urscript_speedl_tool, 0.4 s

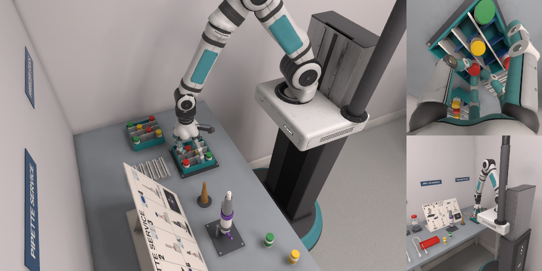R -64 883 811, 0 100 0, -92 0 -38, 25, tips 0 -21 147, 89 -29 145, 12 17 146, -12 17 146, -89 -29 145. Base. Camera 947, 0 71 71, 100 0 0

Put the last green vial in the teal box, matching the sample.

speedl(in_tool([0.003, -0.001, -0.019, 0.00, 0.00, 0.00]), a=5)
rq_move(209)
set_thumb([0.000, -0.003, 0.000])
set_index([0.009, -0.002, -0.004])
set_middle([0.001, 0.004, 0.000])
set_ring([-0.004, 0.005, 0.000])
set_little([-0.009, -0.003, -0.004])
set_base([0.000, 0.000, 0.000])
